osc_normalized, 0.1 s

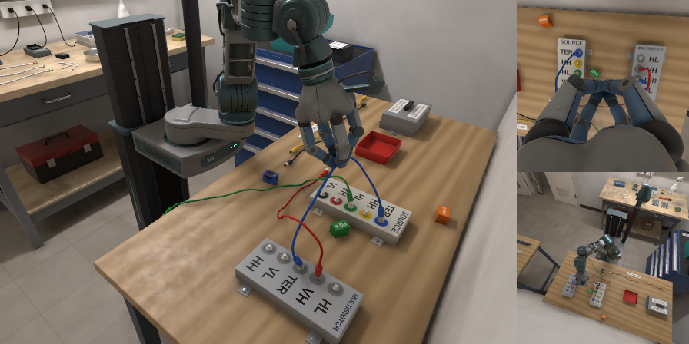R 614 -84 237, 36 10 -93, -59 -75 -31, 1, tips 0 -9 156, 9 0 157, 0 11 158, -9 0 157. Base. Camera 817 -604 583, -49 64 -58, 78 62 2

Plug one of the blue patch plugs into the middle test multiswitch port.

[0.092, -0.024, 0.012, 0.015, 0.005, -0.034, 1.00, 0.000, 0.000, 0.000, 0.000, 0.000, 0.000, 0.000, 0.000, 0.000, 0.000, 0.000, 0.000, 0.000, 0.000, 0.000]
